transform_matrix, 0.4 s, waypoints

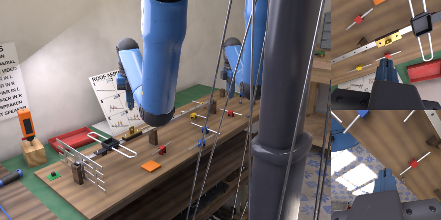R 315 -430 170, 0 0 -100, 84 -54 0, 2. L 473 29 231, 12 -6 -99, 58 81 3, 2. Base. Camera -418 737 666, 65 -66 -38, -72 -69 -4
right matrix: 0.540 0.842 -0.003 0.315 0.842 -0.540 0.000 -0.430 -0.002 -0.003 -1.000 0.170; gripper: 0.002
left matrix: -0.805 0.580 0.124 0.473 0.578 0.814 -0.058 0.029 -0.135 0.025 -0.991 0.231; gripper: 0.002
base: 0.000 0.000 0.000

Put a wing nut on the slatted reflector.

right matrix: 0.540 0.842 -0.002 0.315 0.842 -0.540 0.000 -0.430 -0.001 -0.002 -1.000 0.170; gripper: 0.000
left matrix: -0.805 0.580 0.125 0.472 0.578 0.814 -0.058 0.029 -0.135 0.026 -0.990 0.231; gripper: 0.000
base: 0.001 0.106 -0.002
